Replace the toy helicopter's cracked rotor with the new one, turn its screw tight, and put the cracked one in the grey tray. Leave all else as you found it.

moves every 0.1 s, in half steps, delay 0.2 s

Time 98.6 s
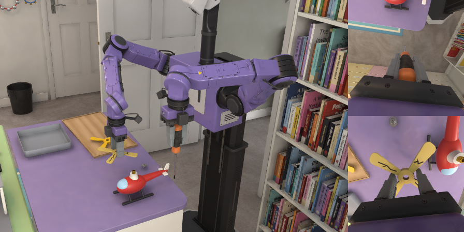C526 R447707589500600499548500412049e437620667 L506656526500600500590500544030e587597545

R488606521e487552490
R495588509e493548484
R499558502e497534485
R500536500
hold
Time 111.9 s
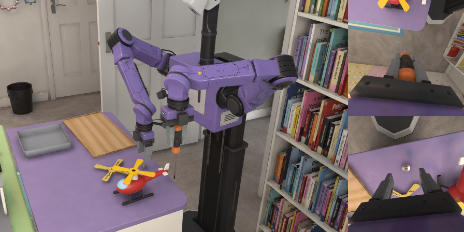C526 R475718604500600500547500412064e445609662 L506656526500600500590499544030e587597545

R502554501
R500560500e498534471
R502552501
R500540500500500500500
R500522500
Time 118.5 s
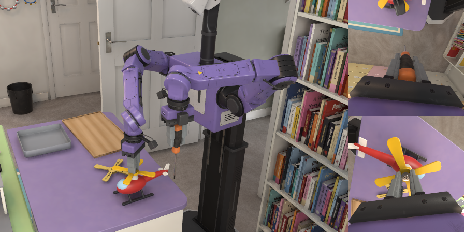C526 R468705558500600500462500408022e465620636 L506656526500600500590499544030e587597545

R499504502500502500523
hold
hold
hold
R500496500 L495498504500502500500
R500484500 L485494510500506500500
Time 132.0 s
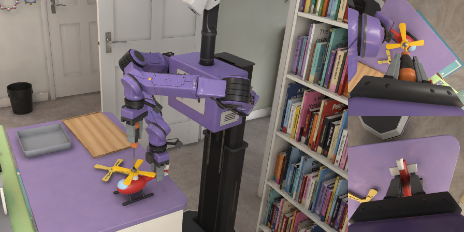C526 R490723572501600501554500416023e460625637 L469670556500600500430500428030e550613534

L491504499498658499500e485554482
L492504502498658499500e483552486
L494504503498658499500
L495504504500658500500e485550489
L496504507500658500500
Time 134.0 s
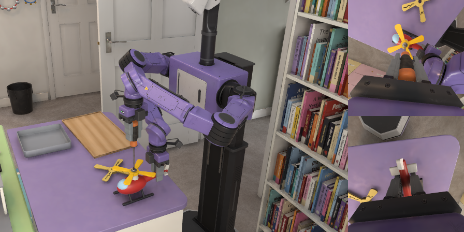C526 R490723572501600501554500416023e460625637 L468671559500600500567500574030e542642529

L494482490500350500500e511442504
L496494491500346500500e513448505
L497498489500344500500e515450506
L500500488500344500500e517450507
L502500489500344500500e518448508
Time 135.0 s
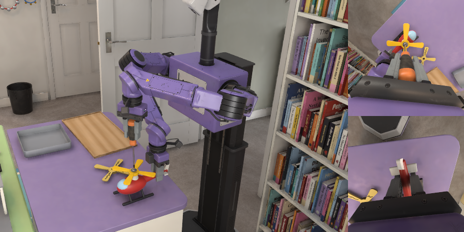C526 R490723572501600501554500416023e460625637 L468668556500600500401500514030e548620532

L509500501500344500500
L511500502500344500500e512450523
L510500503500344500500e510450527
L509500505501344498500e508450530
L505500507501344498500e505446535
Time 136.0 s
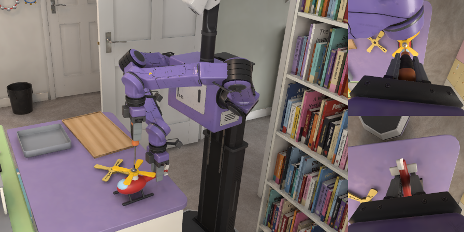C526 R490723572501600501554500416023e460625637 L471669558501600500551500414030e552597545

L493500508500344500500e487450566
L493500505500344500500e482452571
L491500504499344502500e480456574
L490500501499344502500e478462578
L490502501499350502500e475470578
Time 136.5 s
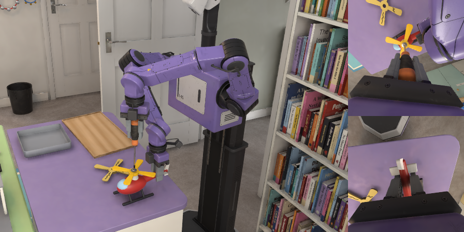C526 R490723572501600501554500416023e460625637 L470669559500600501600499509030e549587559

L492506498500382500500e477480560
L494512499500424500500e481490537
L498512499500474500500e491498511
L502508501500518500500e502504489
L506504501500570500500e512512463
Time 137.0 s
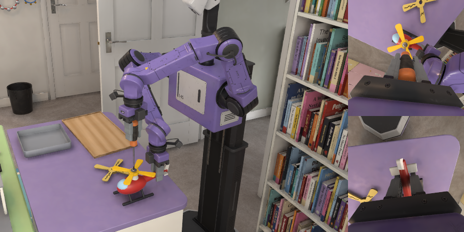C526 R490723572501600501554500416023e460625637 L468671559500600501566500575030e545583570

L509504501500614500500
L510504499500642500500e524532423
L511504497501654498500e523542416
L510504494501656498500e520548417
L508504493501658498500e518554420
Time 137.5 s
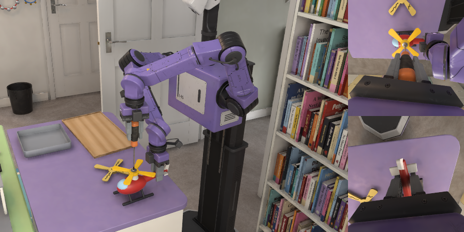C526 R490723572500600501554500416023e460625637 L469671559499600499599501511030e548587559

L508504491501658498500e513556426
L506504490501658498500e510560432
L504504489501658498500e506560439
L502504489499658497500e503562444
L500504488499658497500e499560451
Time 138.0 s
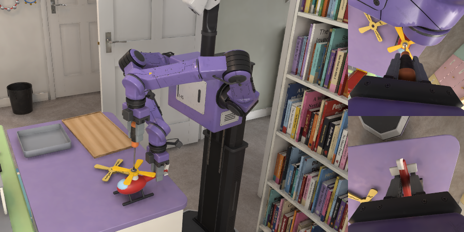C526 R490723572500600501554500416023e460625637 L470671558499600500554500416030e552598545

L497504489499658497500e496560456
L496504491499658497500e493558461
L495504493499660497500e491558467
L492504493498660499500e489556471
L491504495500658500500e487556474
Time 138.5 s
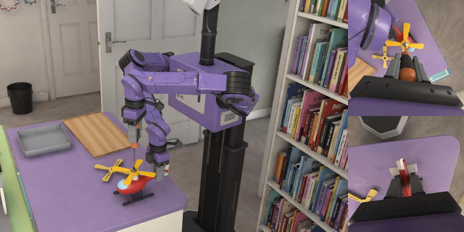C526 R490723572501600501554500416023e460625637 L469671556500600499448499415030e551609536

L492504498500658500500e488554477
L491504499500658500500e486554480
L493504500500658500500e484552484
L494504503498658499500
L494504506500658500500e485552487
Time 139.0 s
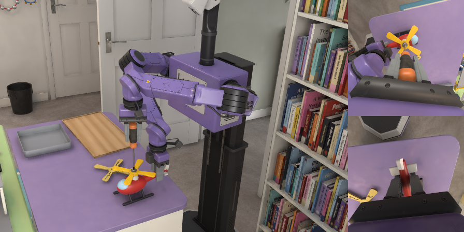C526 R490723572501600501554500416023e460625637 L468671556500600500400500510030e548620532

L496504507500658500500e486554488
L499504506500658500500e485556489
L500504507500658500500
L502504508500658500500
L505504507500660500500e490554494
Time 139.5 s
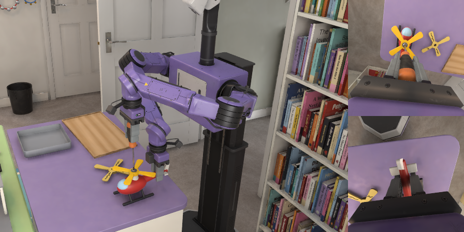C526 R490723572501600501554500416023e460625637 L467671558500600500465500594030e545630530

L506504506500660500500e489556496
L507504504502650501500e494558494
L506504501502608501500e495542497
L503504499502560501500
hold
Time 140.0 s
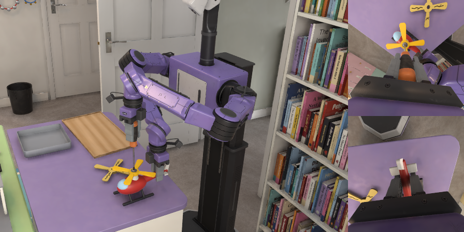C526 R490723572501600501554500416023e460625637 L468671559500600500564500577030e543640529

hold
hold
hold
L497490498502452501500
L496478495502402501500e508454502
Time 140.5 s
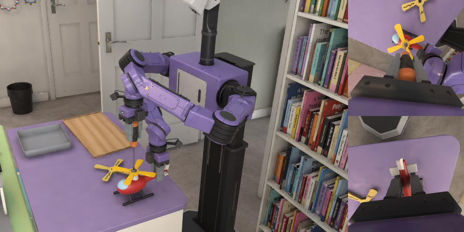C526 R490723572501600501554500416023e460625637 L468671559500600500571500570030e543641529

L495476493502362501500e511440504
L494482490500348500500e513442505
L496494491500344500500e512446507
L497498489500344500500e514448508
L499500490500344500500e516450509
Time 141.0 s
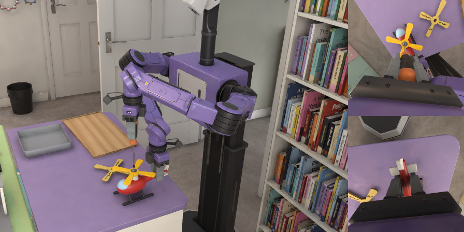C526 R490723572500600501554500416023e460625637 L467668558500600500492500600030e545630530

L502500489500344500500e515450511
L503500490500344500500e514450512
L505500491500344500500e515450513
L507500495500344500500e514450515
L508500498500344500500e513452517
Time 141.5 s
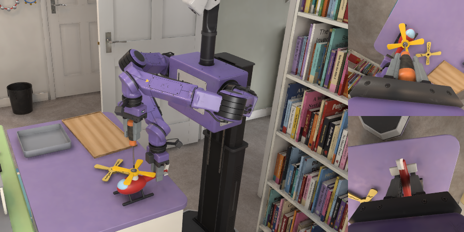C526 R490723572501600501554500416023e460625637 L468668556500600500407500536030e548620532

L510500499500344500500
L510500499500344500500
L509500501500344500500e510448527
L508500502500344500500e508448530
L507500504501344498500e506448534
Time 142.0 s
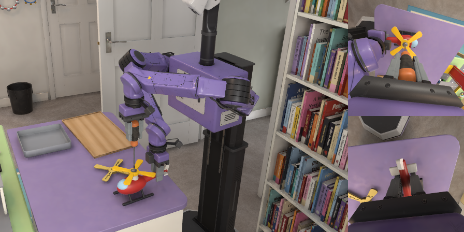C526 R490723572501600501554500416023e460625637 L469669556499600499427499431030e551609536

L506500506501344498500e503446539
L504500509500344500500e502446545
L504500509500344500500e499446550
L501500510500344500500e496446555
L499500509500344500500e493446560
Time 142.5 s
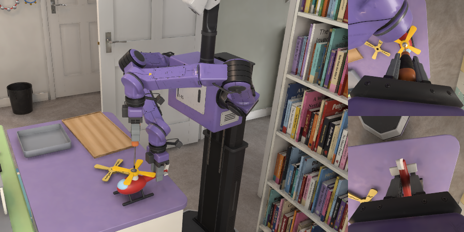C526 R490723572501600501554500416023e460625637 L471669557500600500530500405030e552598544

L496500507500344500500e488448565
L494500506500342500500e485450570
L493500505499342502500e482454575
L491500504499344502500e478460578
L492500502499344502500e476466581
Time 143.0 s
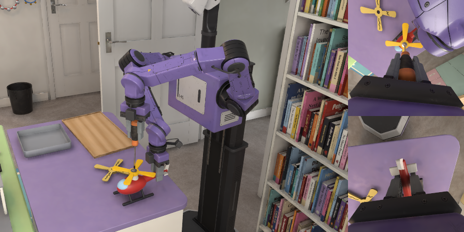C526 R490723572501600501554500416023e460625637 L470669559501600501599499487030e549588558

L491502499500350500500
L494508499500382500500
L494512499500424500500
L498510499499476502500
L502506501500518500500e502504485
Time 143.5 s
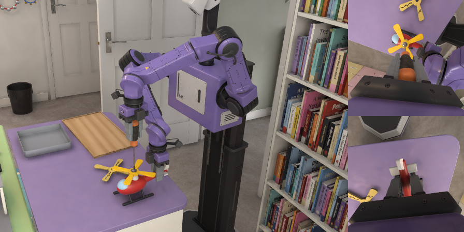C526 R490723572501600501554500416023e460625637 L468671559500600501569500573030e544582572

L504504500500570500500
L507504500500612500500
L510504499500642500500e525528422
L511504497500654500500e527538414
L509504496501658498500e522546414
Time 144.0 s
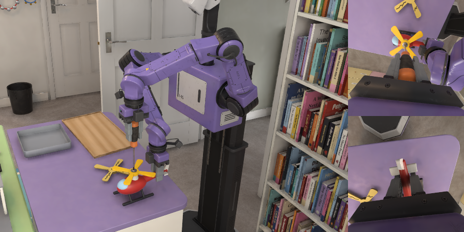C526 R490723572500600501554500416023e460625637 L469671559500600500594501533030e547584565

L508504493501658498500e518552418
L507504492502658497500e515554423
L505504491501658498500e512556428
L503504490501658498500e506558434
L503504490499658497500e505560440
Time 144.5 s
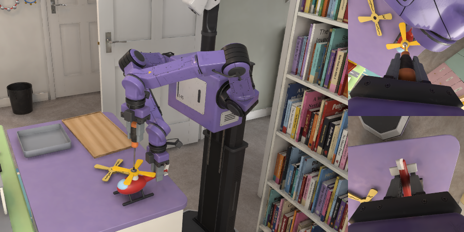C526 R490723572500600501554500416023e460625637 L470671558499600500571500430030e551594549

L502504489499658497500e501562447
L499504490499658497500e498562452
L496504491499658497500e494560459
L493504492499658497500e491556464
L492504493499658497500e489556468
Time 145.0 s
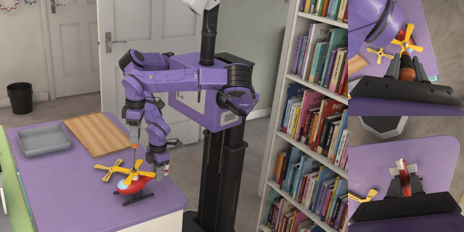C526 R490723572500600501554500416023e460625637 L470671556499600500467499405030e552606538

L493504496498658499500e488554472
L492504498498660499500e486554476
L493504500498660499500e487554479
L493504500498658499500
L494504503500658500500
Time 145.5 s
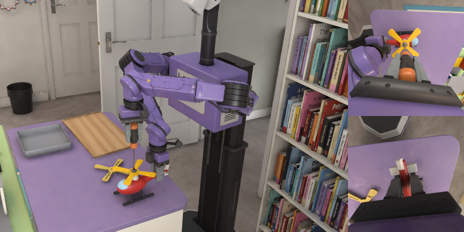C526 R490723572501600501554500416023e460625637 L468671556499600500401499489030e549616533

L495504504500658500500e486552485
L497504505500654500500
L497504505500632500500
L500504504500602500500e491538492
L499504502500564500500
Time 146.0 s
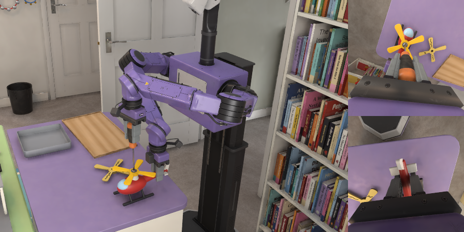C526 R490723572501600501554500416023e460625637 L467671557500600500443500582031e546626530

L500504500497536501500
hold
L501504498
hold
hold
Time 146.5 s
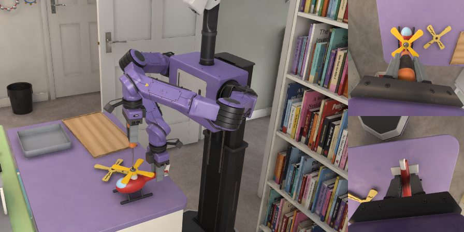C526 R491723571501600501553500415023e460625637 L467671558499600501465499594032e546629530

L501502498498492499500
L501500498498480499500
L501500498498474499500
R499500502 L499498497499476497500
L499494497
L501486498498492499500
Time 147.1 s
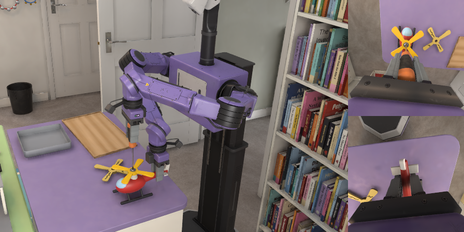C526 R490722572500600501554500416023e460625637 L467671558499600500454499589032e546627530

L500474500
L501468503
L499474502
hold
L500494500
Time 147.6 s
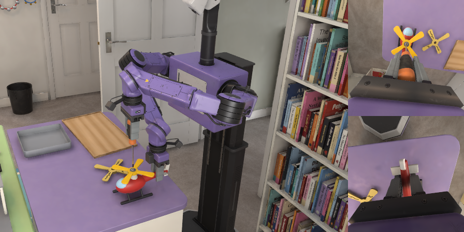C526 R490722572500600501554500416023e460625637 L467667558499600499451500587032e546624531

hold
hold
hold
R500500500500500500540
R500500500500500500540
R500500500500500500524
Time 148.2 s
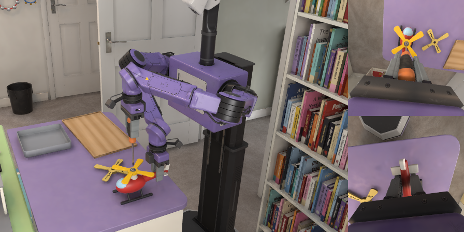C526 R490722572500600501554500416025e460625637 L467666558499600500451500587032e546624531

hold
R500492500 L503486495
R500480500 L510460487
R496460507 L522440471
R492440518 L535436456e535482495
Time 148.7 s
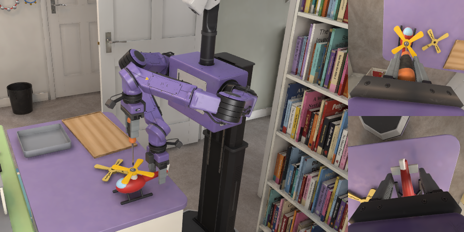C526 R490722572500600501554500416064e460624637 L467665557499600500451500587032e547623531

R479430541 L536450454
R464432567e456440567 L525470468
R450440591e445440586 L511488485501500498500
R438446607e439444601
R429452607500502500500e442450608
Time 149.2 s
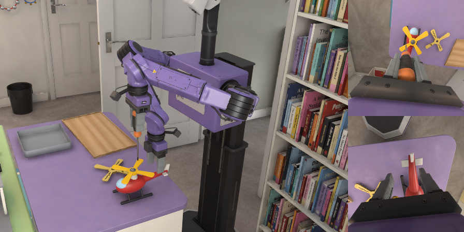C526 R486710579500600500554500416064e454613648 L473655549499600500451500587032e552620530

R420460595e447464603 L499498502
R406474566502504501500e452486590
R389488535503506499500e456506567
R379508509503508499500e462526542
R378532494503508499500e466540519
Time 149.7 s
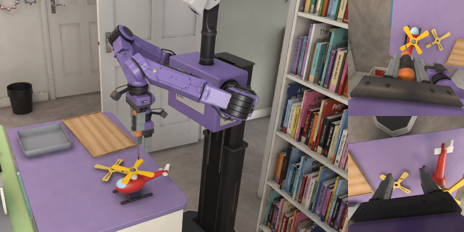C526 R470701597500600499553499415064e443607668 L473655550500600500451500587032e552620530

R393558489502508501500e469552501
R411582490
R433586491499504502500
R453574494499504502500
R471552495
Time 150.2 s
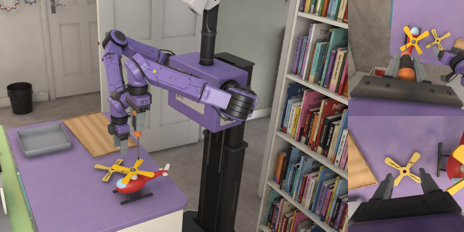C526 R448711596501600501548500412064e437617669 L473655549500600500451500587032e552620530

hold
hold
hold
hold
hold
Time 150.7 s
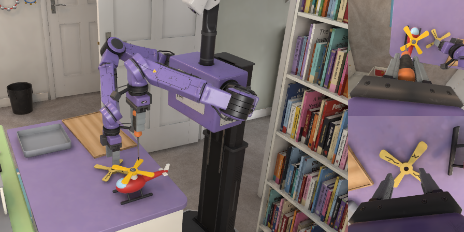C526 R443719596500600501547500412064e436621667 L473655549500600500451500587032e552620530

R500518500
R500536500500498500500e495524493
R500554500e494536487
R498558499
R498552499
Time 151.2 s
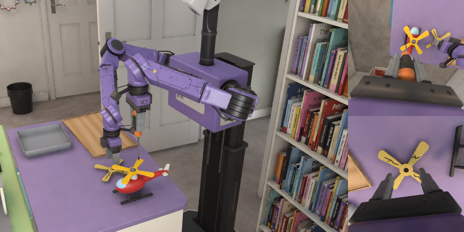C526 R443724596500600501547500412064e436624666 L473655549500600500451500587032e552620530

R500540500
hold
R500510500
hold
hold
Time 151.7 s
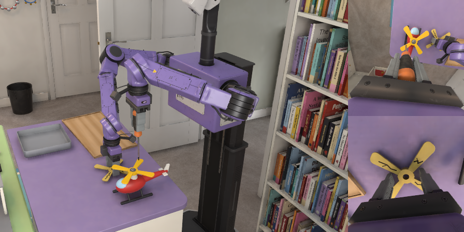C526 R443731595500600501548500412064e436628664 L473655549500600500451500587032e552620530

hold
R502500501500500500460
R502500501500500500460
R500500500500500500460
R500500500500500500490
R500498500500500500490
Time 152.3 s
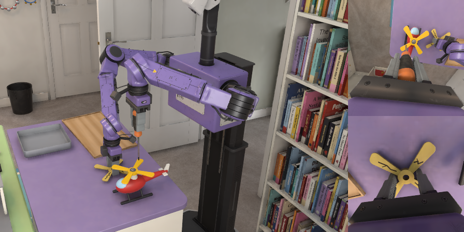C526 R443732595500600500548500412049e436628663 L473655549500600500451500587032e552620530

R500492500500500500490
R499480502
R499458502
R494438506e498468524
R478428515e493466540
R458432529e488470553
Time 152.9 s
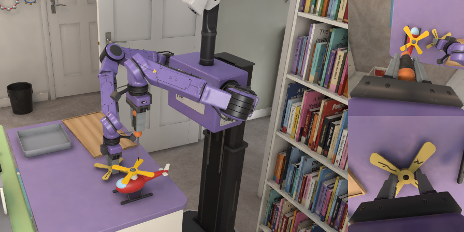C526 R443728596500600500548500412049e436625665 L473655549500600500451500587032e552620530

R430450545e482482563
R410470559e477494572
R393488570e475506576
R386496573e477512575
R384498576e481516572
